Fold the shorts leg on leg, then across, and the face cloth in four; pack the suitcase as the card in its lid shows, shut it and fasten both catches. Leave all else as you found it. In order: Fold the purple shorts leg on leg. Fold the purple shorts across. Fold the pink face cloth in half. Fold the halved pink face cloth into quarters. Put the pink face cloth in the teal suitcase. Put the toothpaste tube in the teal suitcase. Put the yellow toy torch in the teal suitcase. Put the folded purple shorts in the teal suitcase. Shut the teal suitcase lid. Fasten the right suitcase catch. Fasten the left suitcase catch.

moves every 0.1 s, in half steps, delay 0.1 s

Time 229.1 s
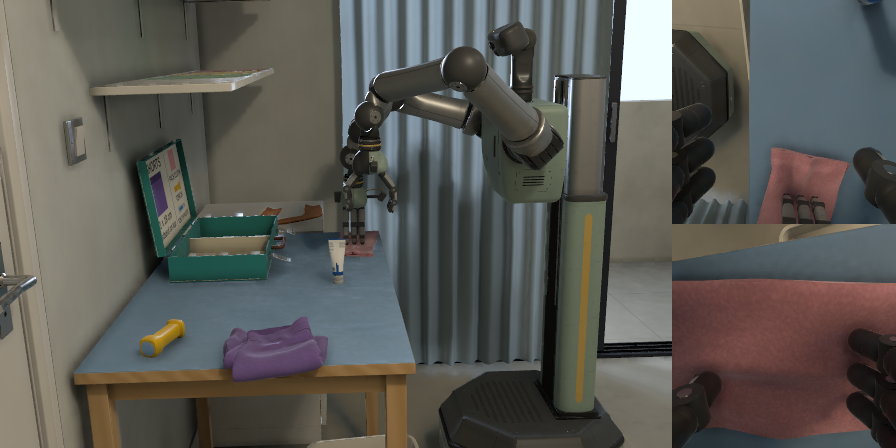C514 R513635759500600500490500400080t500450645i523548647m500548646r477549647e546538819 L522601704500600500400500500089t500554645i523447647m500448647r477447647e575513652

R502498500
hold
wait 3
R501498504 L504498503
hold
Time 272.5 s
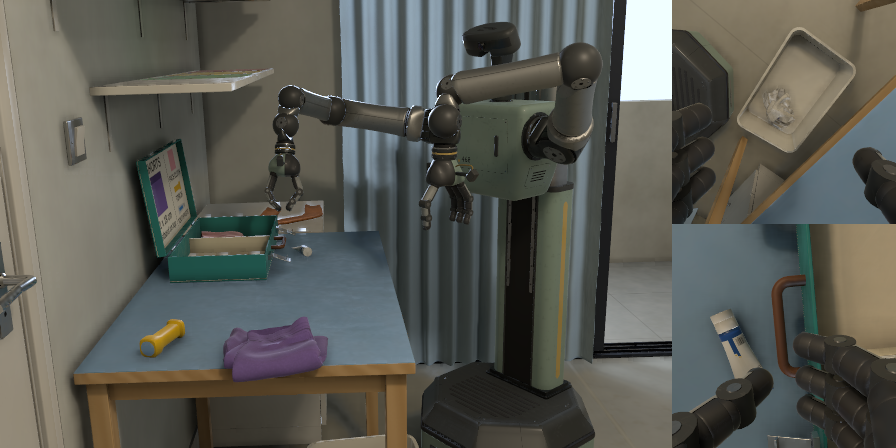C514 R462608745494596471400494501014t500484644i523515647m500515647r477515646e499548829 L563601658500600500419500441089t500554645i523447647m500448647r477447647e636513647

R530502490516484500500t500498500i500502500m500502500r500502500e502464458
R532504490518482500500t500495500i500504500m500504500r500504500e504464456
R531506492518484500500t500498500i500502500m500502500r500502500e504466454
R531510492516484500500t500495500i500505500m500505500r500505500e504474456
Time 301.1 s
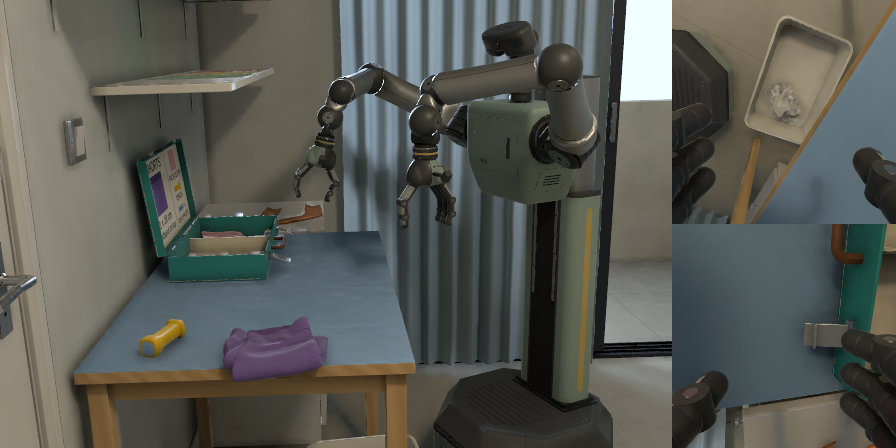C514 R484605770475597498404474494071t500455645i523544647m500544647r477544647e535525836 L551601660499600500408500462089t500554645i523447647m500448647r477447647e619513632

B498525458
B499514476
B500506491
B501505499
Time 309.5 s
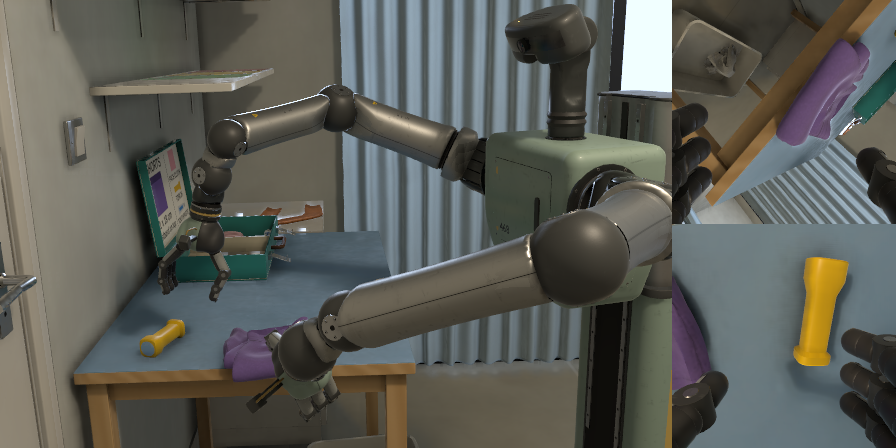C514 R426614583476597500404476513071t500455645i523544647m500544647r477544647e502531626 L481626508487553584443426537094t500557645i523445647m500445647r477445647e562556424

R482512496498500498500 L484520526519512527500
R485514494 L484520526519512525500m500499499r500499499
R483514494500502500500 L487520524519512525500t500501499
R485512494 L487518522517510524500
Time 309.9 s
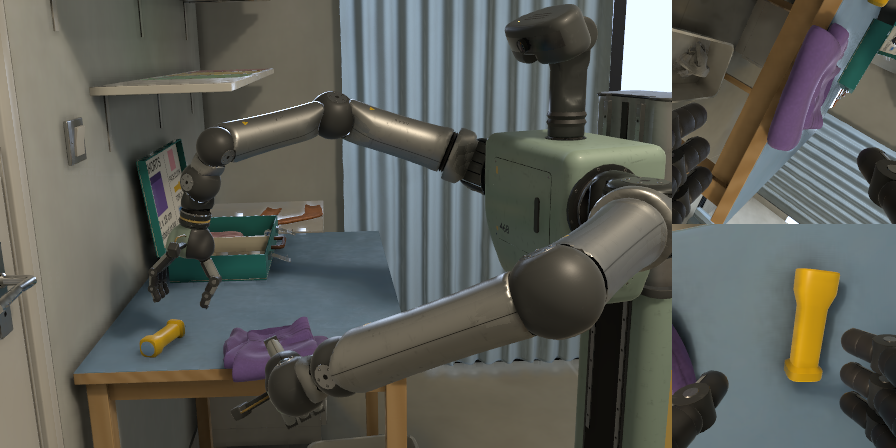C514 R421617581477597500403478513071t500455645i523544647m500544647r477544647e500534621 L477630513487537592462412530095t500557645i523444647m500444647r477445647e557566427

R486512496500500500500 L489518523517508524500t500501500m500499500r500499500
R486512496 L489516523515506524500
R488512496500500498500 L489516521515506522500t500501500i500499500r500499500
R491510495 L489516521513506520500
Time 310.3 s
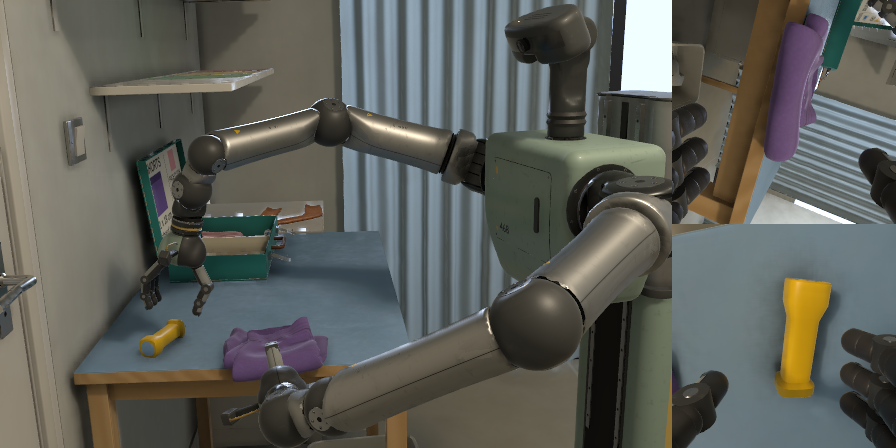C514 R418620580478597500403478513071t500455645i523544647m500544647r477544647e499538616 L474634518488524596481404521097t500558645i523444647m500443646r477443646e554576431

R490510497 L491516519513504520500
R492510497 L492510517512502518500
R492508497500502500500 L494510515510502515500
R496504499 L497504510507502509500
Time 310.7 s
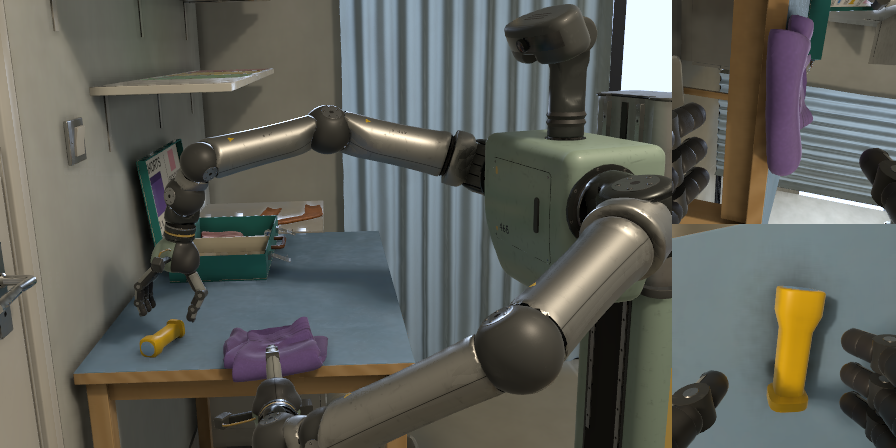C514 R415623579479598500403479513071t500455645i523544647m500544647r477544647e497541611 L471638522489512599496401512098t500559645i523443647m500443647r477443646e551586436

hold
L502498500
hold
hold
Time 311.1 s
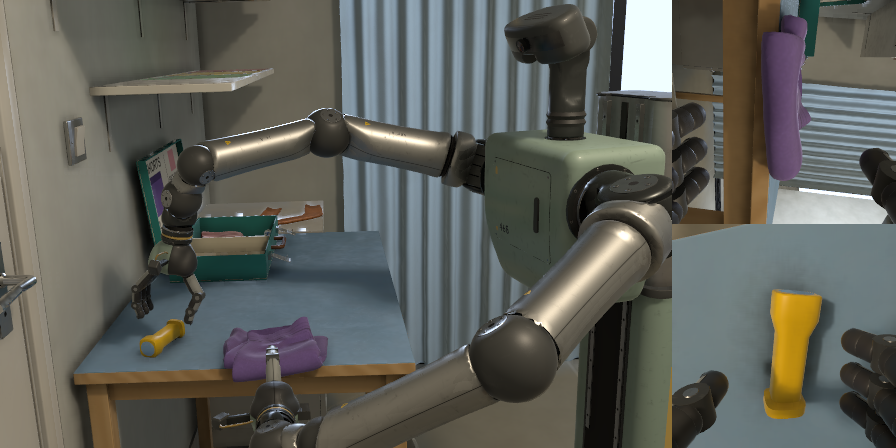C514 R414624579479598500403479514071t500455645i523544647m500544647r477544647e497542609 L471638523490509599500400509098t500559645i523443647m500443647r477443646e550589438

hold
R504500503
L502498498
R504500503 L502498498500500502500
hold
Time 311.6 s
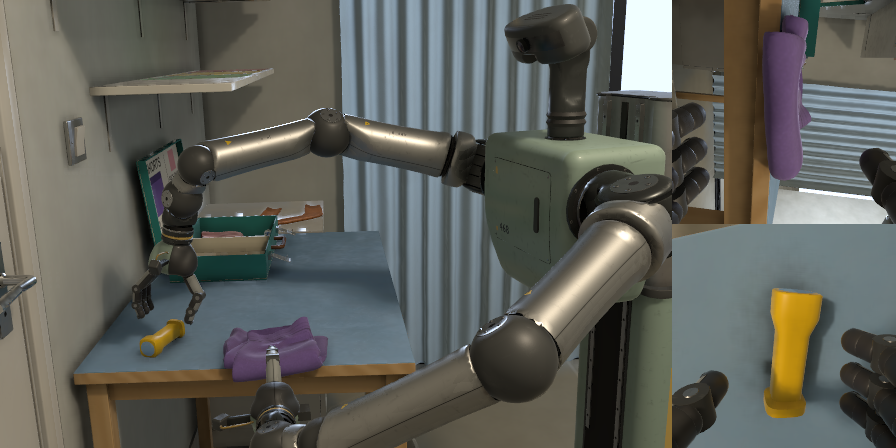C514 R414624579479598500403479514071t500455645i523544647m500544647r477544647e497542609 L471638523490509599500400509098t500559645i523443647m500443647r477443646e551589438

hold
L502498502
R502500502500502500500t500502500i500499500r500499500
R499504504500504500500t500506500i500497500m500497500r500497500
R497508506502508500500t500502500
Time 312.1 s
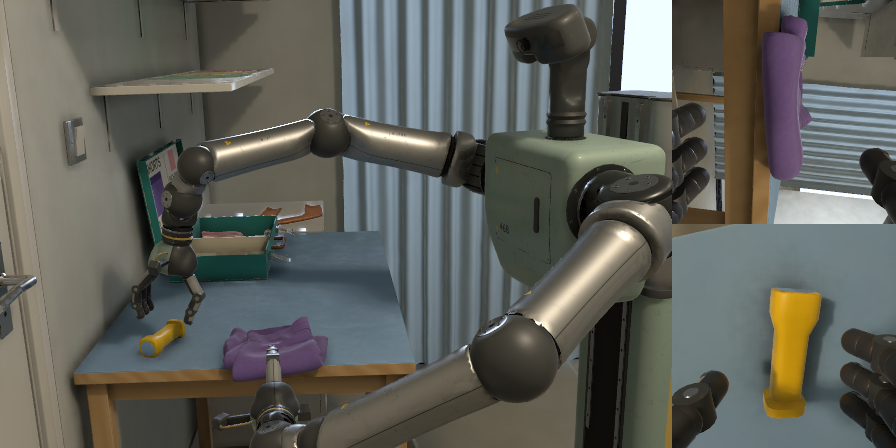C514 R414624579479598501403479515071t500455645i523544647m500544647r477544647e497542609 L471638523490509599500400509098t500559645i523443647m500443647r477443646e550589438

R495510505504510503500t500506500i500497500m500497500r500497500
R496512503504510503500t500501500i500499500m500499500r500499500
R495514505504510503500t500503500i500499500m500499500r500499500 L502498500
R495516505504508503500t500508499i500495499m500495499r500495499
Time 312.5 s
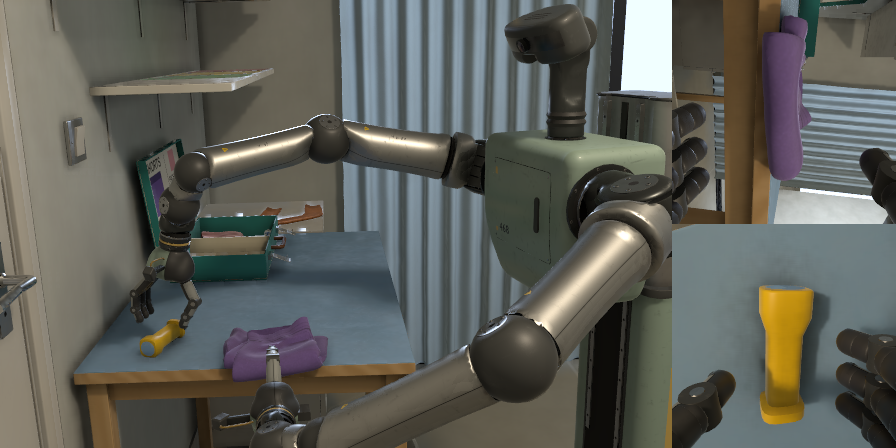C514 R412627580478598504405478521064t500459645i523541647m500541647r477541647e497544606 L471638523490509599500400509098t500559645i523443647m500443647r477443646e550589438

R497518506502508502500t500501500i500497500m500497500r500497500
R499520504t500502500i500499500m500499500r500499500e496530483
R499520504500504500500t500499500i500498500m500498500r500498500e496532481
R499520504500504500500t500501500i500496500m500496500r500496500
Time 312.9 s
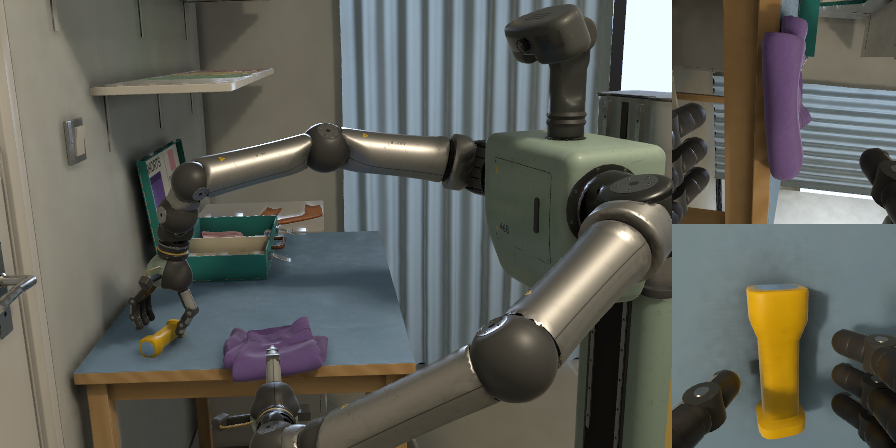C514 R411631581478597506406477526058t500463645i523538647m500538647r477538647e496548604 L471638523490509599500400509098t500559645i523443647m500443647r477443646e550589438

R501520504t500505500i500498500m500498500r500498500
R502520502500502502500t500501500m500499500
R504518503
R504512503t500507499i500495500m500495500r500495500
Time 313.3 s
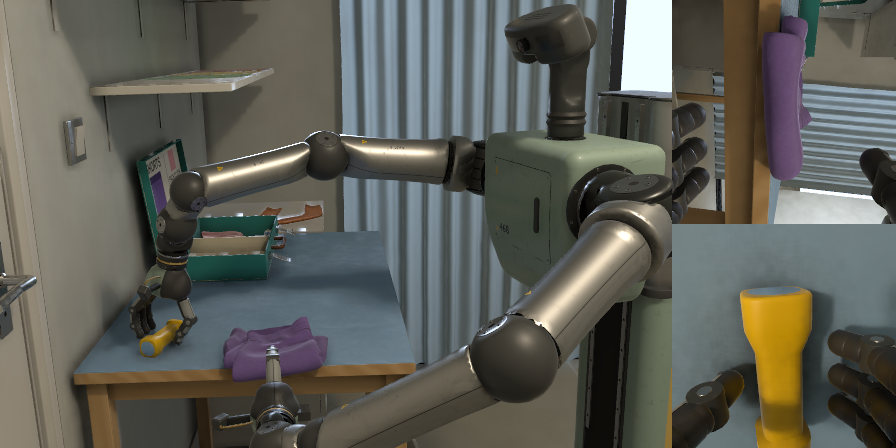C514 R410636581477597507407476528053t500465645i523536647m500536647r477536647e495552602 L471638523490509599500400509098t500559645i523443647m500443647r477443646e550589438

Rt500501500i500499500m500499500r500499500
Rt500503500i500498500m500498500r500498500
Rt500498501
Rt500501501i500496500m500496500r500496500
Rt500504500i500497500m500497500r500498500
Rt500511498i500494499m500494499r500494499
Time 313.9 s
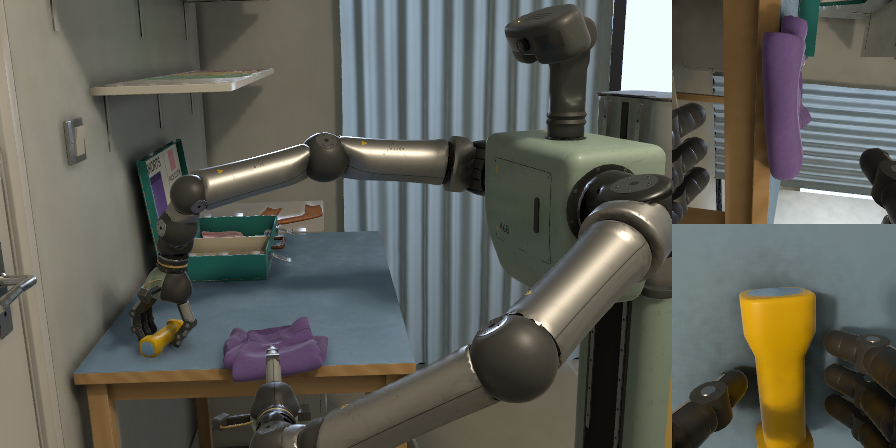C514 R410637581477597507407476528048t500467645i523533647m500533647r477533647e495553603 L471638523490509599500400509098t500559645i523443647m500443647r477443646e550589438

Rt500501500i500499500m500499500r500498500
Rt500500501i500498500m500497500r500497500
Rt500500501m500499500r500500501
Rt500507499i500497500m500497500r500497500
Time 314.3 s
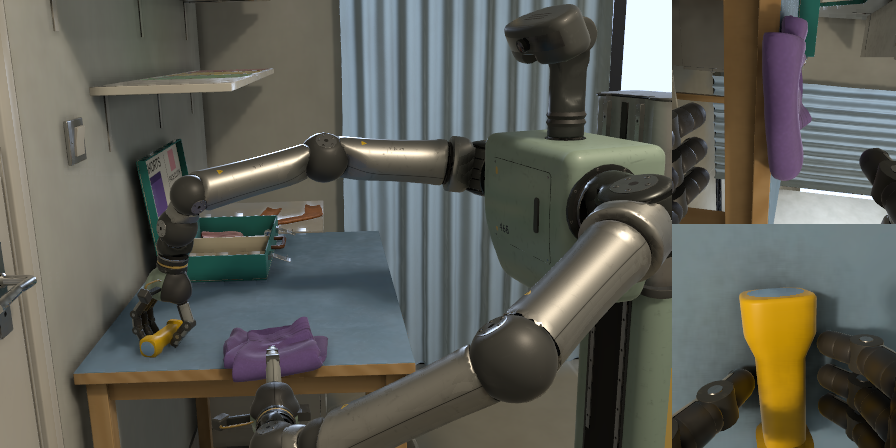C514 R410637581477597507407476528039t500472645i523529646m500528646r477529647e495553603 L471638523490509599500400509098t500559645i523443647m500443647r477443646e550589438

Rt500514496i500493499m500493499r500494499
R504500503t500520493i500489497m500489497r500489497
Ri500490498m500490498r500490498
Rt500514495i500491498m500491498r500491498
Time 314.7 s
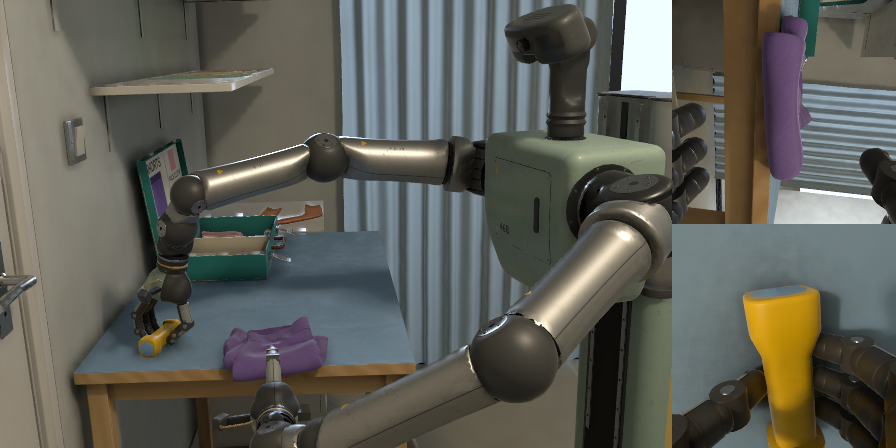C514 R410637581477597507407476528024t500482642i523524645m500523645r477524646e495553603 L471638523490509599500400509098t500559645i523443647m500443647r477443646e550589438

hold
hold
Rt500514495
hold
hold
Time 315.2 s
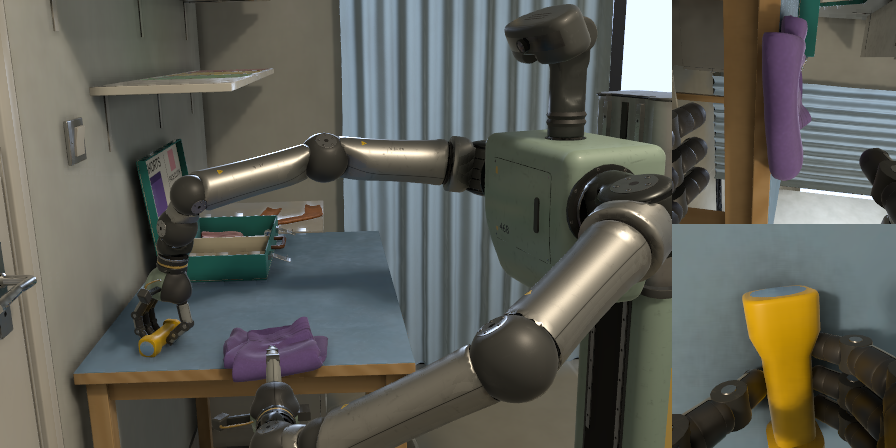C514 R410637581477597507407476528023t500482643i523523646m500523646r477523646e495553603 L471638523490509599500400509098t500559645i523443647m500443647r477443646e550589438

R506486501 L502498502
R506472503500498500500 L501498504
R505462505 L501498504
R505460505498496500500 L501498504
R507464505498496500500 L501498504
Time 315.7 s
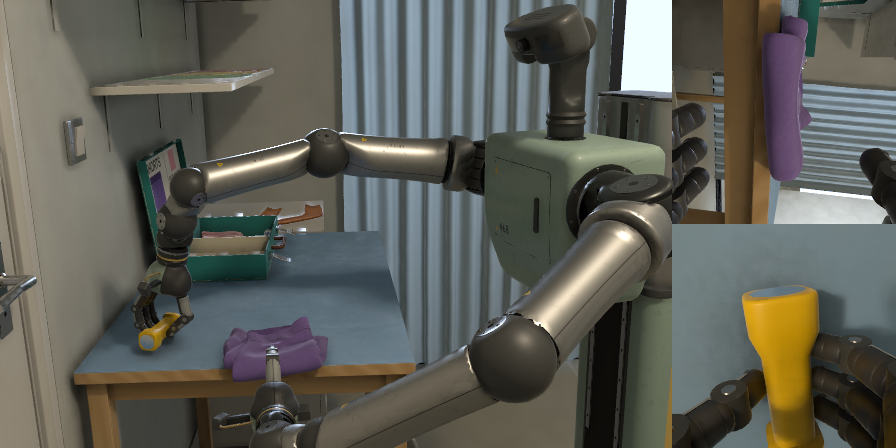C514 R410633582477597507407476527023t500481643i523523646m500522646r477523646e496551604 L470638523490509599500400509098t500559645i523443647m500443647r477443646e550589438

R507466505500496500500 L501498504
R509474505500494500500 L501498504
R509478507500492500500 L503498506
R511484510500490498500 L503498506
